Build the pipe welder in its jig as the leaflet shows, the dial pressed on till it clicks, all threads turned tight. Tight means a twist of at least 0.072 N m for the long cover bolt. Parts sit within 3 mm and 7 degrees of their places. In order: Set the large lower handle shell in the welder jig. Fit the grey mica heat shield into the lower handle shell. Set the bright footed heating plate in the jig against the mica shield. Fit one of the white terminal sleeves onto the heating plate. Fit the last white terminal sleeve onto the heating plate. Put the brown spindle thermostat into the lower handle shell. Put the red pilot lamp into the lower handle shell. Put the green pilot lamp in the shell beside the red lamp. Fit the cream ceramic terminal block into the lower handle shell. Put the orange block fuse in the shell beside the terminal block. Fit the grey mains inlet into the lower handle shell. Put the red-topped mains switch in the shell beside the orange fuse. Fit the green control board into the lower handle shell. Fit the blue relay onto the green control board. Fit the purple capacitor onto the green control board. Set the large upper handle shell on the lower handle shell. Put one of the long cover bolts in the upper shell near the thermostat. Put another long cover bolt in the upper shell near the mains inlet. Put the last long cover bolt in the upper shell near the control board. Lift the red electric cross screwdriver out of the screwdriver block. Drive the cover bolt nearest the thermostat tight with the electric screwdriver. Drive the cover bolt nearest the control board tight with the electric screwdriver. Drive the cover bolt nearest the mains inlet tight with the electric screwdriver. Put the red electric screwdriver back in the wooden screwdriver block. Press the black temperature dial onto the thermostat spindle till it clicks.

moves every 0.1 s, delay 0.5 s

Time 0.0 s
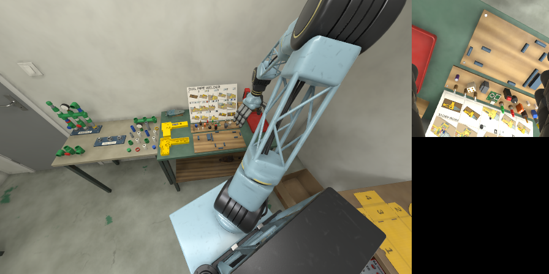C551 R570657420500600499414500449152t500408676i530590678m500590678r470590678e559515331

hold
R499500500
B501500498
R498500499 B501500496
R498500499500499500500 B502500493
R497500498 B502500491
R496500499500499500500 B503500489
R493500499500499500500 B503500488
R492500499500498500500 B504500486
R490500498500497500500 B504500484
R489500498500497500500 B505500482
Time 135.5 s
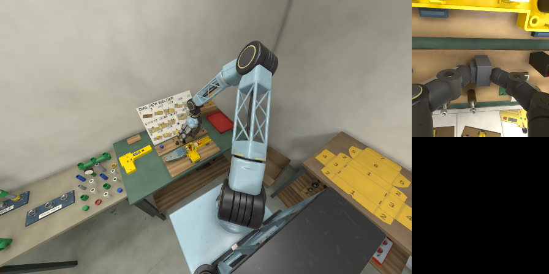C551 R475709429489599492417486446021t500477676i530618663m500521677r470614666e546557385

R506475498i500492505r500494503
R512475495e515485486
R524480492r500494503
R536485489500501499500i500499500r500494503
R544488487
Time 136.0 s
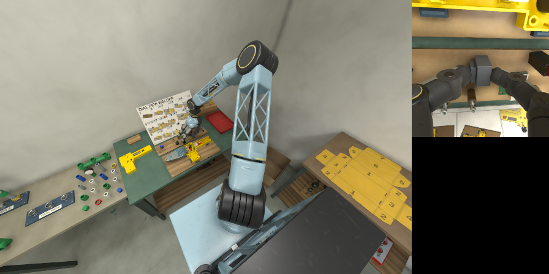C551 R475707429489599492417486446021t500477676i530606671m500521677r470608670e547556384

R546489486r500495502
R544492487499500499500i500498501
R537496489
R524506493
R513516496
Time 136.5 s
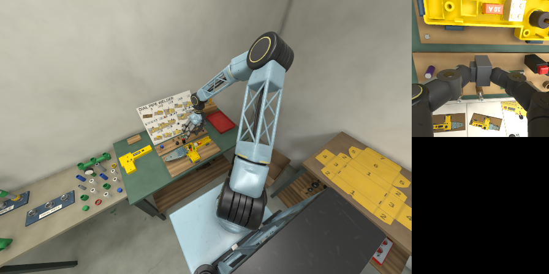C551 R484696426489599493417487446021t500477676i530598676m500521677r470600674e554548376

R506522498
R501521500
R500512500
hold
hold
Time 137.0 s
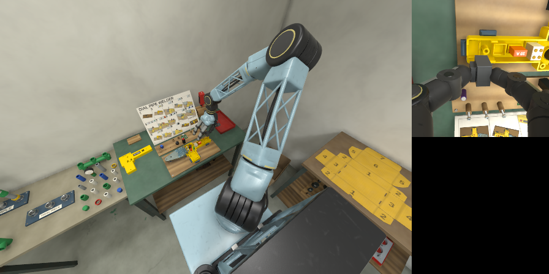C551 R504694420490599493416487447021t500477676i530596676m500521677r470595676e566542367

hold
R499506500500500499500
R500512500
R499511500500500499500
R501507500
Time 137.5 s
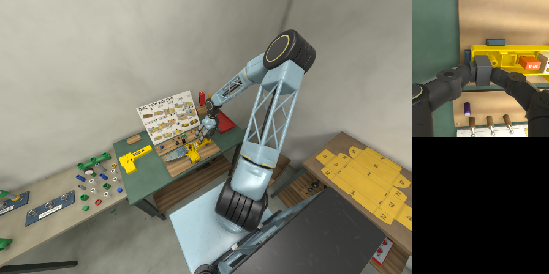C551 R505702419490599492416487447021t500477676i530596676m500521677r470595676e566546370

R500507499
R500509500
R500506500e502505504
hold
hold
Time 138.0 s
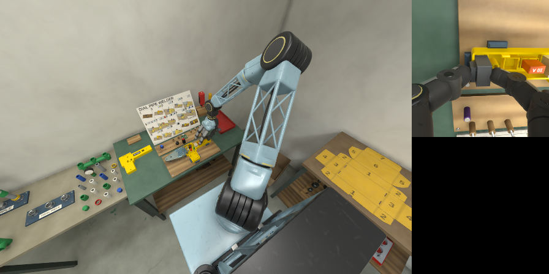C551 R505705419491599492416488447021t500477676i530596676m500521677r470595676e564548372

R500502500
hold
R500501500
R500499500t500507498m500490497
Rt500502499m500496499
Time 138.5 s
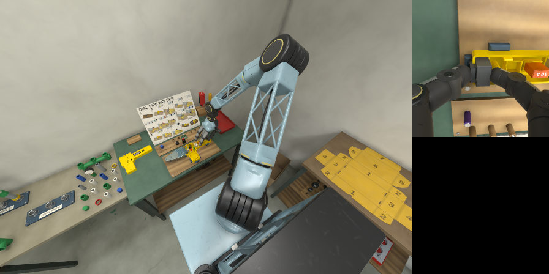C551 R505708420491599492416488447021t500477676i530596676m500521677r470595676e564550374

Rt500499500m500500499
Rm500501500
Rt500499500
Rt500499500m500501500
Rt500498500m500501500
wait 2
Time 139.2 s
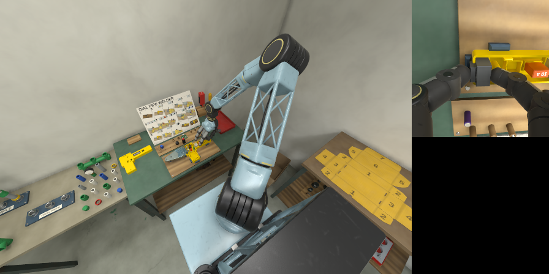C551 R505707420491599492416489447023t500475676i530596676m500522677r470595676e564549374

Rt500499500i500514492m500501500r500514493
Rt500499500i500517490r500520489
R500498500i500516490r500522486
R500489500i500516489m500501501r500515489
R499479499500501500500t500498500i500513490m500502501r500511491
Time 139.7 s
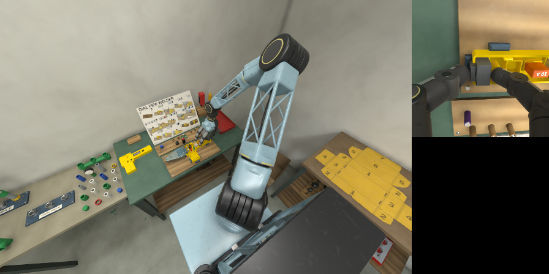C551 R505707420492599492416489447027t500474676i530596676m500524677r470595676e564549374

R492476498500506500500i500510492
R484479498501514500500
R471487497501524499500i500505496m500501500r500502498
R461494496501532499500
R458498496500534499500i500502498
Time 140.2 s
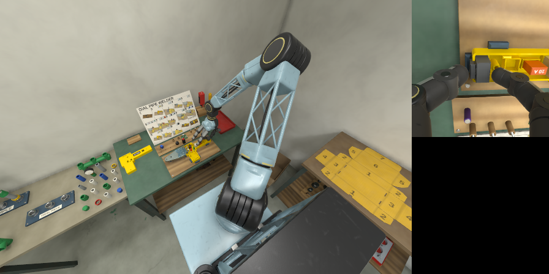C551 R505704419492599492416489447029t500473676i530618663m500525678r470619662e564548373

R460499496500534499500
R463498496501532499500
R463499495501531499500
R464498495501530499500
R464498495500530500500
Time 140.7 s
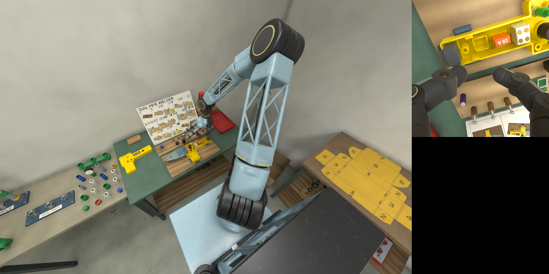C551 R492697418491600497402490482032t500471676i530625657m500527678r470624657e552539368

R464498495500531500500
R465499495500530499500e458498490
R469500495500526499500e462499491
R476502496500520499500e469501494
R486507498500512500500
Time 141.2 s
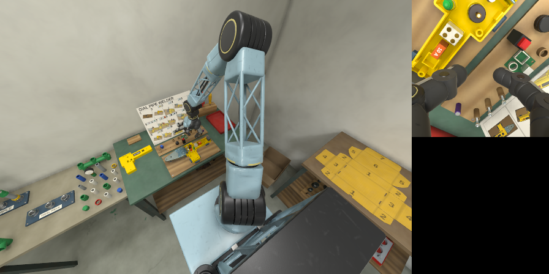C551 R473697416493600503408492538032t500471676i530625657m500527678r470624657e526534366

R493511499500505500500
hold
hold
hold
hold
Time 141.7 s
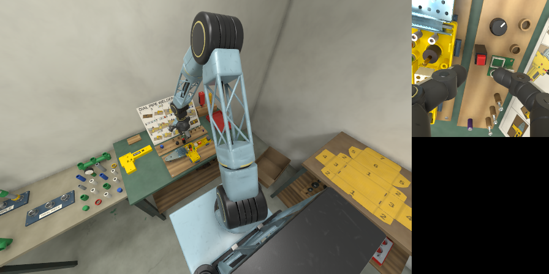C551 R458697414496600505434494575032t500471676i530625657m500527678r470624657e506532362

hold
R501508499500499500500t500501500m500498500
R502515499500498500500m500497499
R501519499t500505499i500497503m500493498r500498502
R500516500t500501500i500499500m500499500r500501500
R500510500t500504499i500498502m500495499r500499501
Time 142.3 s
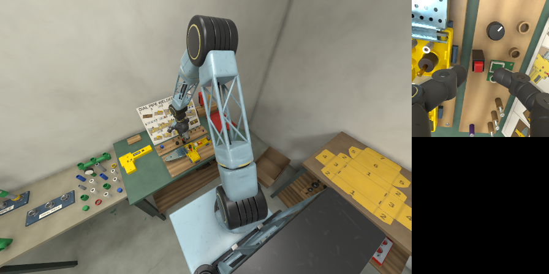C551 R457699414496600505435494576032t500471676i530625657m500527678r470624657e503534363

Rt500501500i500501499m500502501r500501499
Ri500504496
Ri500503497m500500501r500501499
Rt500504500m500496500
Rm500495500
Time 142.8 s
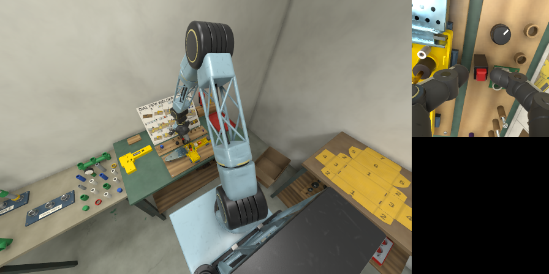C551 R457706414496600505434494575025t500473676i530624658m500522677r470624657e501538366

Rt500504500m500495500
Rt500504500m500495500
Rt500504500m500495500
Rt500499500m500498499
Rt500503499i500502498m500493497r500498502
Rt500506497i500498502m500488494r500493506
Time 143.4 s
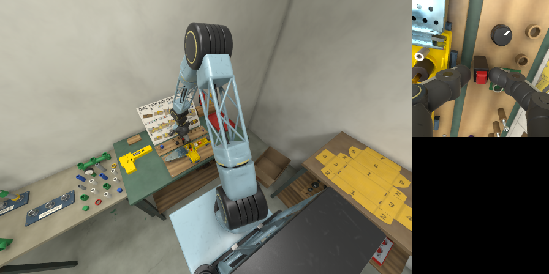C551 R457707414496600505434494575020t500477675i530622660m500520678r470625657e501538367

Rt500509496i500494505m500486494r500493506
Ri500492506r500492506
Rt500509497i500491506r500492506
Ri500493505r500492506
Ri500492505r500492505
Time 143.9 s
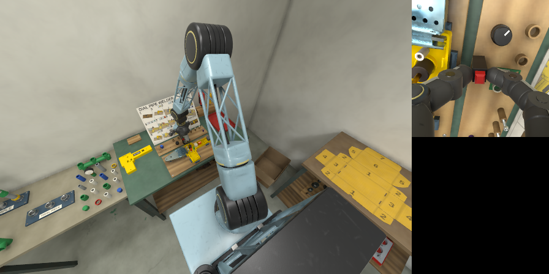C551 R457707414496600505434494575015t500478676i530621660m500517678r470624657e501538367

Ri500492505r500492505
R500498499r500492505
R500488499i500495503r500492505
R501478500i500496502r500492504
R508472500
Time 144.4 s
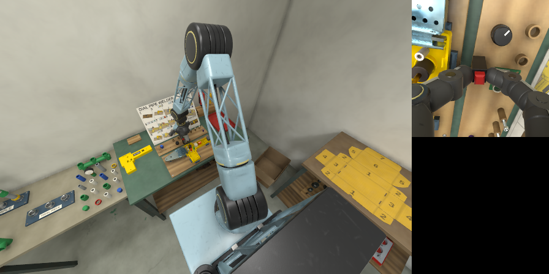C551 R457707414496600505434494575013t500479675i530611668m500515677r470613666e501538367

R517474499499501500500i500498501r500495502
R532480500499504500500i500497501r500496502
R544486499498505500500
R552489498498505499500
R554489498498506499500i500497501
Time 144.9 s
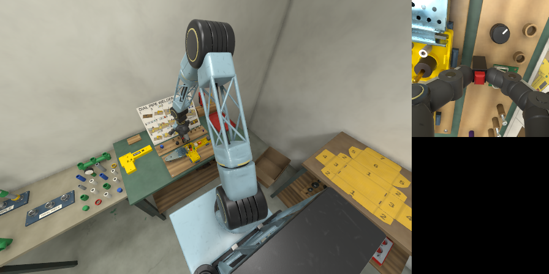C551 R458702414496600505434493575013t500479675i530602674m500516677r470601674e502535364

R551491499499506499500
R544495499499505499500
R531507499499503499500
R517518499499502500500
R507524500
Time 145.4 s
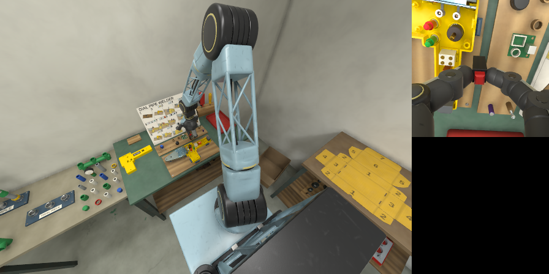C551 R475693413496600504438495579013t500479675i530597675m500516677r470595676e515528358

R502523500
R500514500500500499500
hold
hold
hold
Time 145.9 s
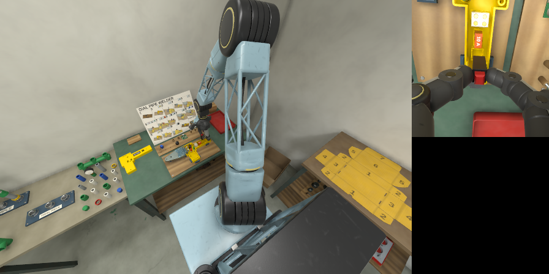C551 R494693412497600502445496583013t500479675i530595676m500516677r470594677e525526357

R499504501
R499508501
R500508501
R500505500
R500504500
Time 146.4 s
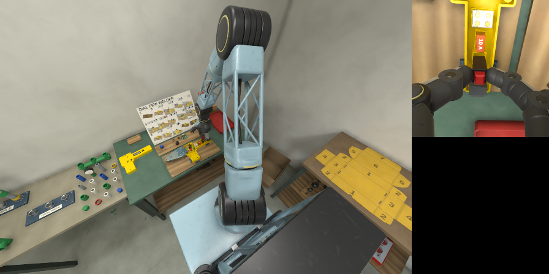C551 R494700412498600502445497583013t500479675i530595676m500516677r470594677e523530361

R500506499
R500508500
R500508500
R500505500
hold
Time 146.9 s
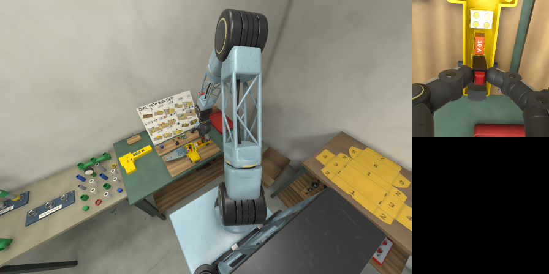C551 R494702413498600502445497583013t500479675i530595676m500516677r470594677e522531363

Rm500488496
hold
Rt500507498m500491497
Rt500502499m500497499
Rt500499500m500500499
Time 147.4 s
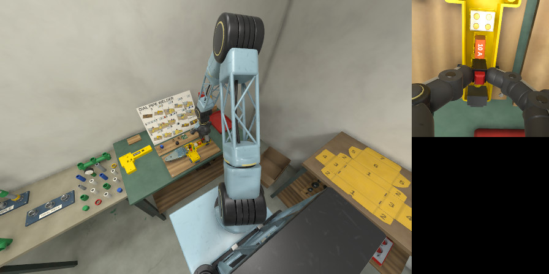C551 R494706413498600502445497583013t500479675i530595676m500515677r470594677e521533366

Rm500500499
Rt500499500m500501500
Rt500499500
Rt500499500m500501500
Rt500499500
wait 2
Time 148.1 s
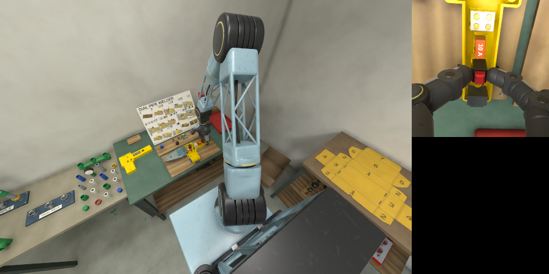C551 R494706413498600502445497583016t500478675i530595676m500518677r470594677e521533366

R500489500i500514492m500502500r500515492e508494494
R500479500t500498500i500517491m500504500r500519489e511488486
R499471501500498500500t500495501i500517490m500507501r500519488e510484481
R494471502500494500500i500514490r500516489e506485482
R487480506501486499500i500513490r500512491e501491490
R481491509503478498500t500498500m500502500r500508493e496500500
R474500512504470497500i500506495r500504496
R468502514504465498500i500503498
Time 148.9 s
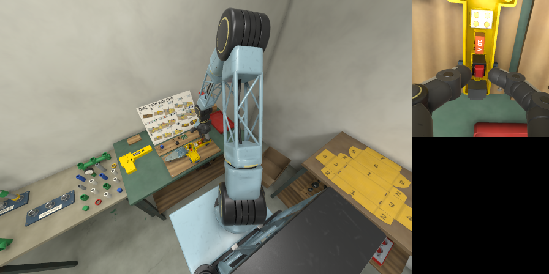C551 R494700413498600502445497583021t500476675i530608669m500521677r470609669e523531363

R466503514505463498500r500502499
R466503515506462499500
R466503514506462500500
R468503515506462501500
R468503515505462501500
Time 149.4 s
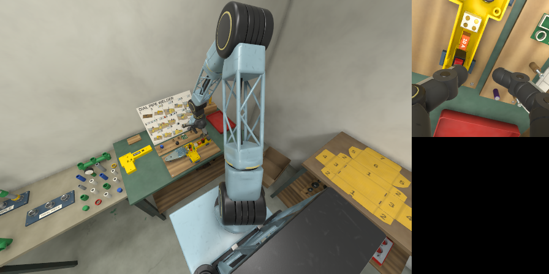C551 R485694417499600506418496558030t500472676i530623658m500526678r470623658e523528359

R468503514505462502500
R471504513505466503500
R477506511504471503500
R484513507503480502500
R491521505502489502500
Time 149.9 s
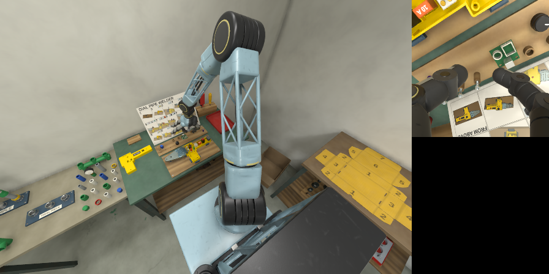C551 R468695425493599513400494492031t500472676i530625657m500526678r470625657e522534366

R495524501501495501500
R499521500
R500513500
hold
hold
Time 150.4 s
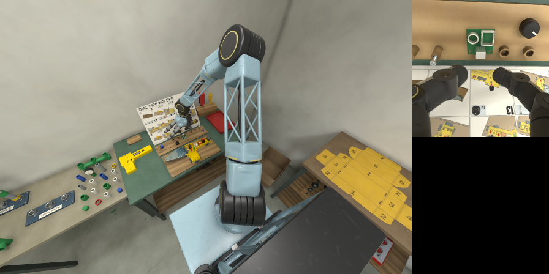C551 R455700430484598513417494444031t500472676i530625657m500526678r470625657e528543376

hold
R500505500t500503500m500497500e503505504
R500510500499501500500t500504499m500495499r500499501e500508506
R500514500t500501500m500499500r500500499e497509506
R499512500t500502499m500498499r500500499
R500507500t500506498i500498502m500491497r500498502
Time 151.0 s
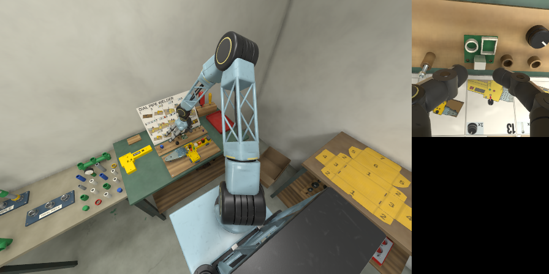C551 R455707431483598513419493442031t500472676i530625657m500526678r470625657e525548380

Rt500501500i500500499m500498500r500503497
Rt500505499i500498502m500493498r500502498
Rt500499501i500502498m500503502r500504496
Rt500502501i500503497m500499502
Rt500502501m500499502
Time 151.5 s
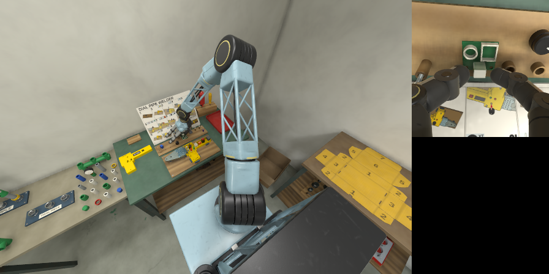C551 R454711431483598513418493443025t500474676i530625657m500523678r470622660e525552382

Rt500503501m500496501
Rt500504500m500495500
Rt500505500m500494500
Rt500504498i500503497m500493497r500504497
Rt500509496i500499500m500485493r500500499
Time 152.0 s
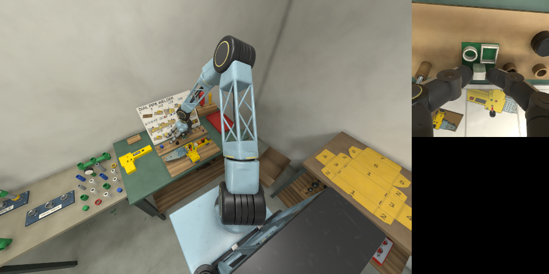C551 R454712431483598513418493443018t500477675i530622659m500519677r470620661e524552383

Rt500513494i500495504m500479489r500495504
Ri500494505m500481491r500492506
Rt500513495i500495504m500480491r500492506
Ri500496503r500492506
Rr500492505
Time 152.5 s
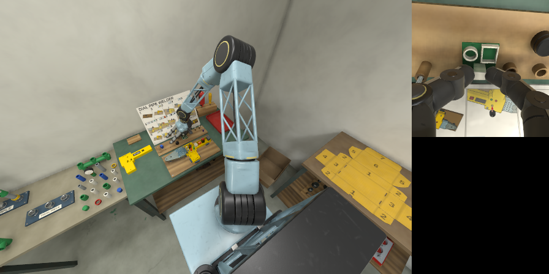C551 R454712431483598513418493443012t500480676i530620661m500515679r470622660e524552383

R500498500i500497502r500492505
R500490499r500492505
R502481497r500492505
R505476490
R508476481i500499501r500497501
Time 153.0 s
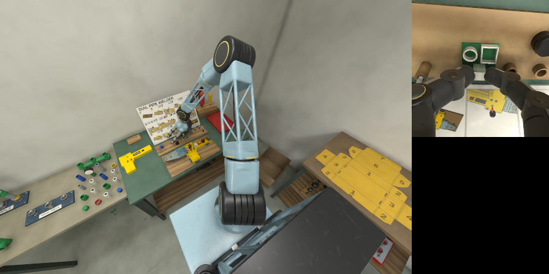C551 R455712431483598513418493443010t500481675i530611668m500514678r470611668e524552383

R513476470
R518474463i500499500r500499500
R521472457499501500500r500497501
R521472456r500496502
R521472456
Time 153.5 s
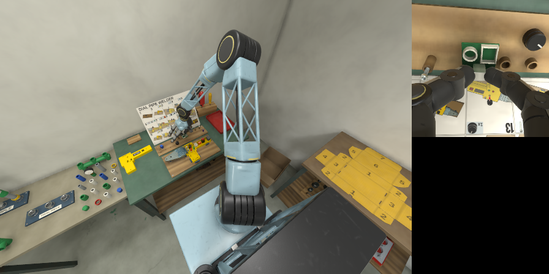C551 R456704428483598513418493443010t500481675i530608670m500514678r470600675e527547379

R521472456
R521472456
R520473457498501499500
R517479463
R514489471
